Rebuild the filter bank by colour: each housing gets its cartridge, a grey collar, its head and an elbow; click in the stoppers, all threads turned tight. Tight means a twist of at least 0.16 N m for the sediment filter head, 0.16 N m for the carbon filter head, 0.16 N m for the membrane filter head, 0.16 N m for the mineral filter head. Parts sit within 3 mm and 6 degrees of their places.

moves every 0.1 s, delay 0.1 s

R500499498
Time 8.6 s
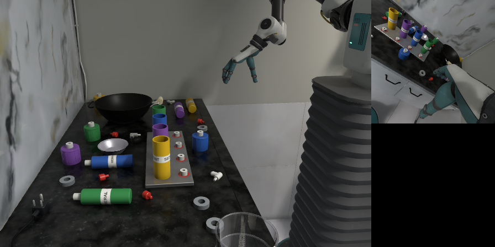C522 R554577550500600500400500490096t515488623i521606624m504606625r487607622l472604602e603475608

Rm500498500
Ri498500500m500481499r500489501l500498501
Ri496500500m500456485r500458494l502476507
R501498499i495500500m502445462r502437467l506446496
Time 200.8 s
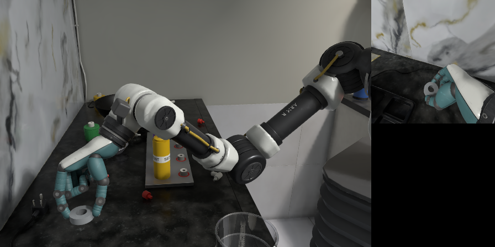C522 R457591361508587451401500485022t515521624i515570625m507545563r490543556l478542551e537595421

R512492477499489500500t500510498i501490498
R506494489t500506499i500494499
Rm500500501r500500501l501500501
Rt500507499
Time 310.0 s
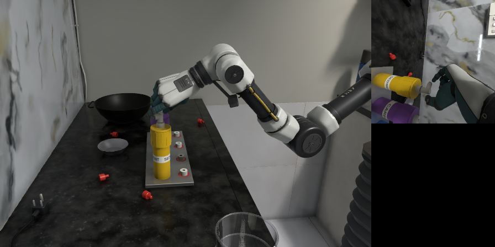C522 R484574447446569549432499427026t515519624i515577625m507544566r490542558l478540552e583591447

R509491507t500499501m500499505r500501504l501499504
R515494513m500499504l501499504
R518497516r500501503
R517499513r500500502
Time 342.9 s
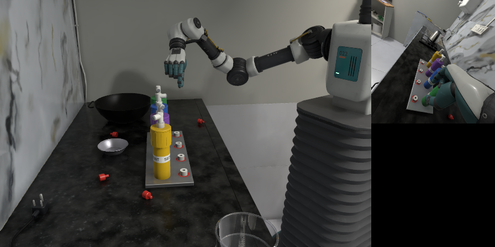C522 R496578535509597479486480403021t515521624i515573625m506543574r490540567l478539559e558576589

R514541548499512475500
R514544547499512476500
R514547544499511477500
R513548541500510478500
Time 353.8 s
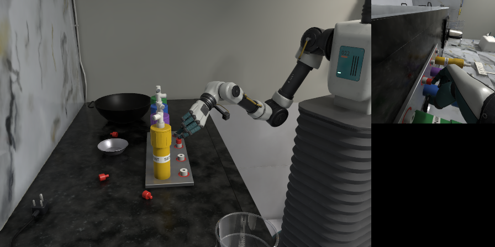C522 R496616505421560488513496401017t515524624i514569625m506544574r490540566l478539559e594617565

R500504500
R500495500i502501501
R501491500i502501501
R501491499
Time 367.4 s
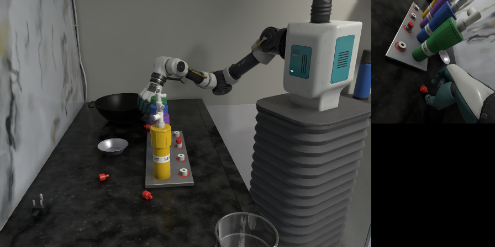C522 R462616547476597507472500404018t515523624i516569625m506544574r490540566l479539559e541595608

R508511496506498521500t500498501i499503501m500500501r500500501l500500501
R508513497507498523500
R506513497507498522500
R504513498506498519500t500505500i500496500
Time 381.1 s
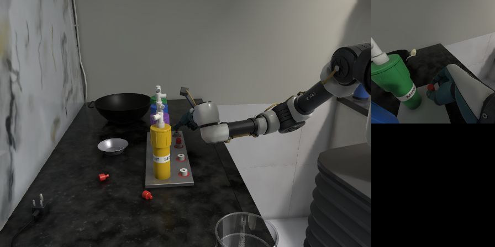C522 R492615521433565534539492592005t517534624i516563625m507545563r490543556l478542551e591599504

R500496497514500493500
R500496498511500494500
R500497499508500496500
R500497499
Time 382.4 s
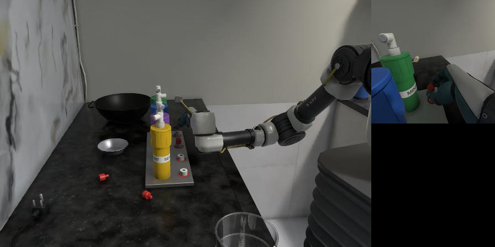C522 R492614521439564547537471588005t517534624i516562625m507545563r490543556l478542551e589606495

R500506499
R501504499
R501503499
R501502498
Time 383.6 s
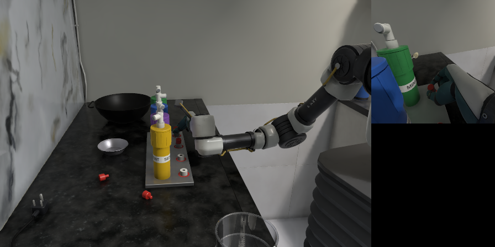C522 R492618520437565543538477590005t516533624i516562625m507545563r490543556l478542551e589607494

R503499503487500505500
R503500503489500504500
R501500499493500502500
R499500496497500501500
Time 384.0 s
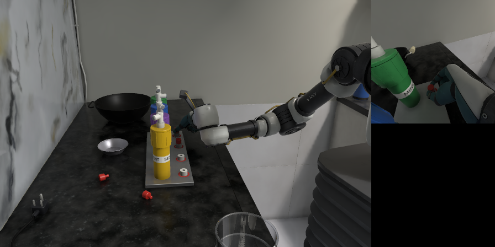C522 R493618522432567531539497592005t516533624i516562625m507545563r490543556l478542551e591599504

R498499495
hold
hold
R501498500t501511497i502485496
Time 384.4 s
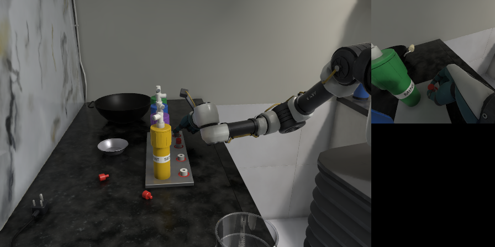C522 R492619521432567529539500592004t516535623i516564625m507545563r490543556l478542551e591599504

R502498502t500504499i500495499
R502498502t500499500i500501500
R501497501t500498500i500504500
R501492500t500496500i500505500
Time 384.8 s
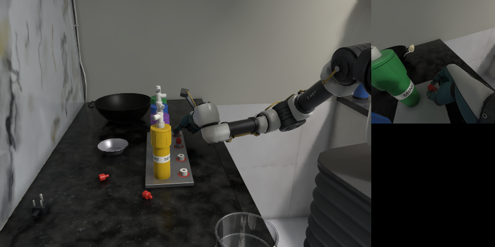C522 R493619522432567529539500592006t516533624i515564626m507545563r490543556l478542551e591597506

R501488499i500504500
R500486497t500496500i500501500m500500501
R499488495t500496500m500499505r500500503l500499501
R498491490t500496500i499500500m500500506r500498506l501498505
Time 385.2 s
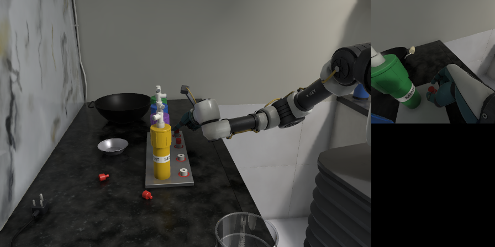C522 R493615522432567529539499592013t515529624i515569625m507545563r490543556l478542551e591595508

R497496487i500501500m500500506r500496505l500499504
R497499486i500501500m500500502r500498505l500499503
R497500489m499500502r500499504l501498503
R499502494m499500502r500501503
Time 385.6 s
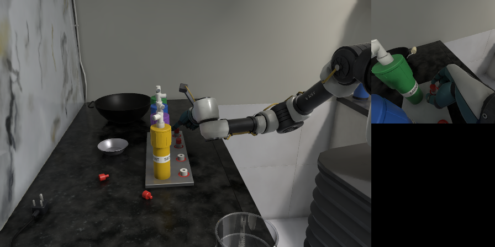C522 R492614518432567529539500592016t515525624i515569625m507544570r490540562l478540555e589599503

R500505498r500500502l501499502
R501510499m500500502l500500501
R501514499m500500502r500500501
R501519499m500500502l500501501
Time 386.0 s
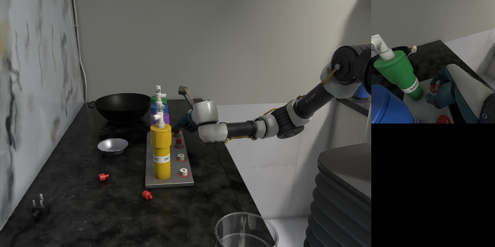C522 R491615516431567530539499592016t515525624i516569625m506544572r490540565l479538558e589602500

R500523500m500500502
R499524500i497501500l500501501
R498525500i495501501
Ri494501501
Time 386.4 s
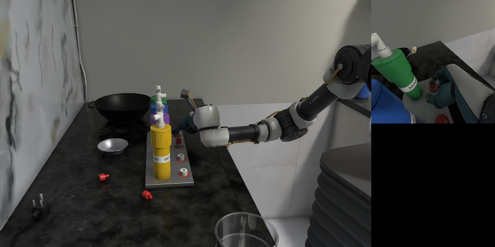C522 R492616516430564532539497592016t515525624i519569625m506544574r490540566l479539559e590604498

Ri493501501
R498517502
R498508502i492500500
R498499502
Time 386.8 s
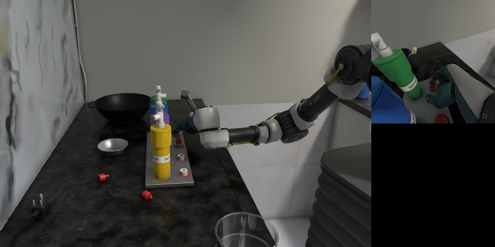C522 R492616516430564532539496592016t515525624i519570626m506544574r490540566l479539559e590605497

R499493500
R500493499i495501500
hold
Ri499500500
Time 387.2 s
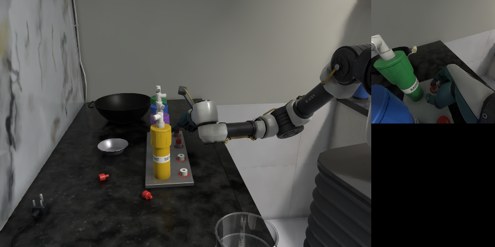C522 R491615517432567530539499592017t515525624i514570626m506544574r490540566l479539559e589602500

Ri501499499
hold
hold
hold
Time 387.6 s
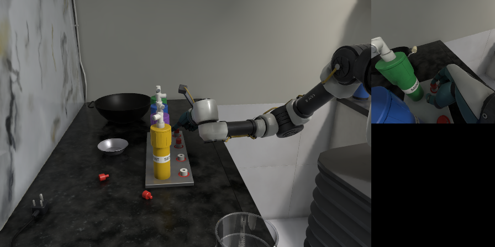C522 R491614516432567529539499592016t515525624i515569625m506544574r490540566l479539559e588601501

R501489499501500500500
R502478498504500501500
R505465497513498505500
R508458496523497508500
R512452493530495510500
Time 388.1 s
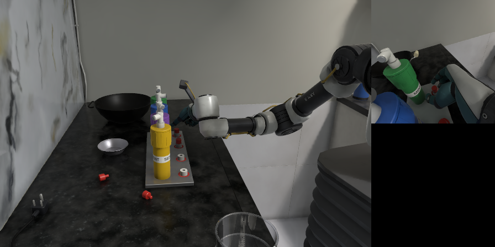C522 R492607516430563533538494592016t515525624i515569625m506544574r490540566l479539559e588600502

R513450488534494510500t500496500i500504500
R513449479536492510500
R512448470538491508500
R507448460536489504500
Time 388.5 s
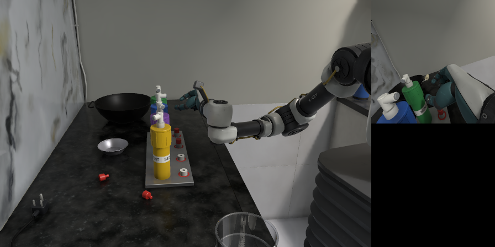C522 R496587513420535548534460585020t515522624i515572625m506544574r490540566l479539559e594601503

R499449455533487499500
R483453456524484492500
R467456459516482484500
R453460464508479478500
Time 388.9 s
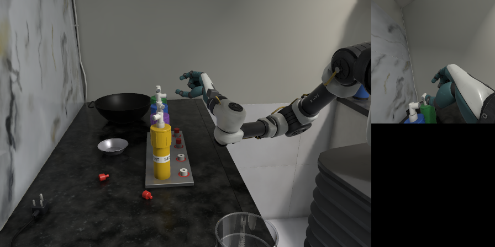C522 R496567497412515544521428566022t515521624i515573625m506544574r490540566l479539559e595601503

R446466467502477475500
R443473467498474473500
R443480464497473473500
R445492459497473471500
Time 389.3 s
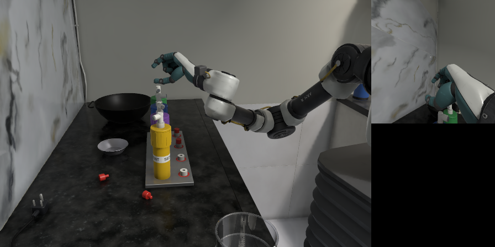C522 R476555483411542519477424561022t515521624i515573625m506544574r490540566l479539559e578601495

R449505454498474470500
R459517448500475470500
R470524443503475472500
R482529439506475473500
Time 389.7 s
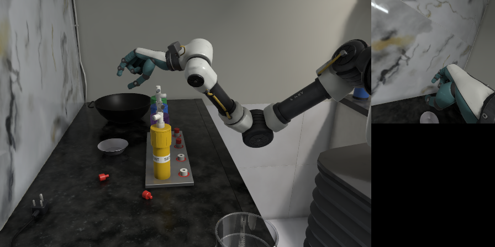C522 R457557465434574490431444547022t515521624i515573625m506544574r490540566l479539559e556597473

R492529438508474476500
R502530437511472479500
R509531439514471482500
R517534445517469486500
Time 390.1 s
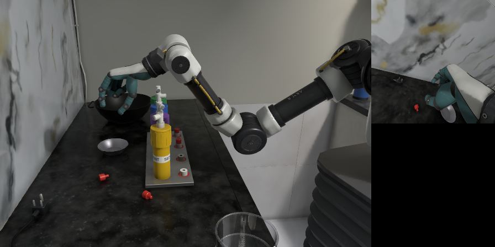C522 R454571441468593483406469512022t515521624i515573625m506544574r490540566l479539559e546592452

R522535454519469491500
R527540467520469496500
R529541478521470500500
R532543491523471504500
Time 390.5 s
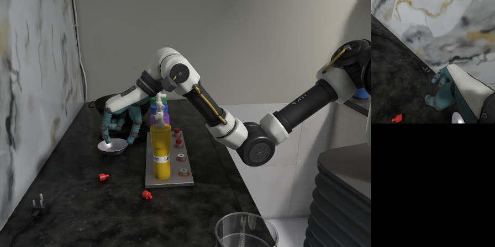C522 R462586423486599498407486466022t515521624i515573625m506544574r490540566l479539559e549595439

R534543499523472507500
R534543506522475508500
R530539509518480508500
R519531507512488505500
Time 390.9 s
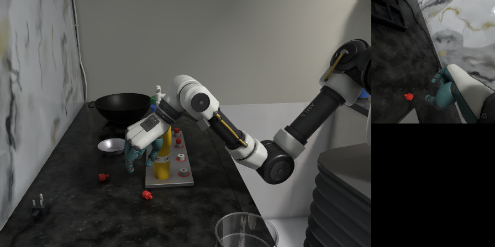C522 R475604422474594521428495431022t515521624i515573625m506544574r490540566l479539559e563608438

R509523503506494502500
R503512500
hold
hold
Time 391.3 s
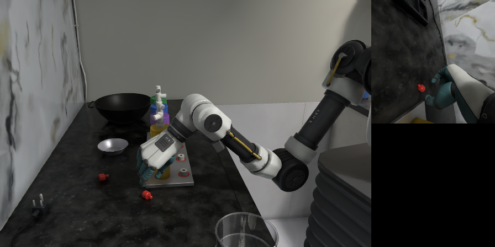C522 R479614425466590528437500423022t515521624i515573625m506544574r490540566l479539559e572614440

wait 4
R501499499
hold
hold
R500505499500499500500t500502500i500497500
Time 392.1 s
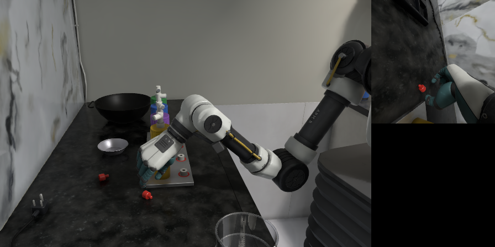C522 R479614425466590528436500423022t515521624i515573625m506544574r490540566l479539559e572614440

R498513499500498501500t500503500m500500499
R496520501500498501500t500502500m500499500
R495523502500498501500t500503500i500497500m500500499r500500499
R495520502i500497500m500500501r499500500
